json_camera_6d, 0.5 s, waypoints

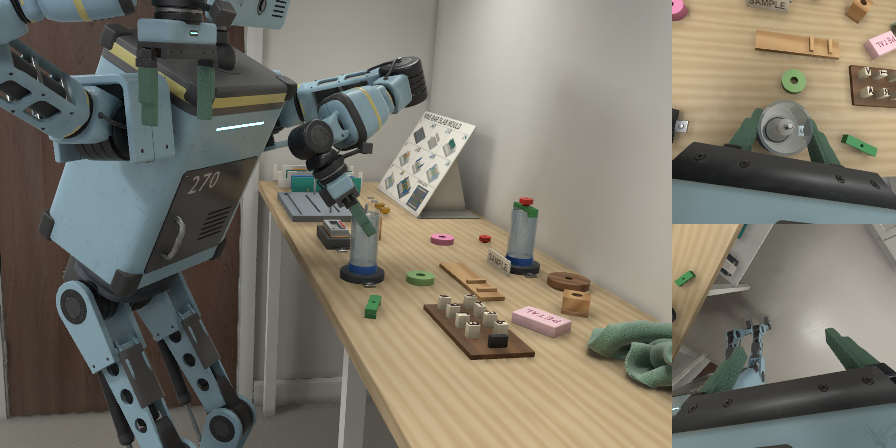R -213 -150 969, -5 97 24, -42 20 -89, 110. L 64 3 1449, 55 80 24, 6 25 -97, 57. Base. Camera 461, 5 -97 -24
{"right": {"position": [-0.213, -0.150, 0.969], "rotation": [0.907, 0.147, -0.395, -0.418, 0.197, -0.887], "gripper": 0.110}, "left": {"position": [0.064, 0.003, 1.449], "rotation": [0.836, -0.543, -0.084, 0.062, 0.246, -0.967], "gripper": 0.057}, "base": [0.000, 0.000, 0.000]}

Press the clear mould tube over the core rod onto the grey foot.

{"right": {"position": [-0.213, -0.149, 0.969], "rotation": [0.907, 0.147, -0.395, -0.418, 0.197, -0.887], "gripper": 0.110}, "left": {"position": [0.064, 0.003, 1.449], "rotation": [0.836, -0.543, -0.085, 0.062, 0.246, -0.967], "gripper": 0.078}, "base": [0.000, 0.000, 0.000]}
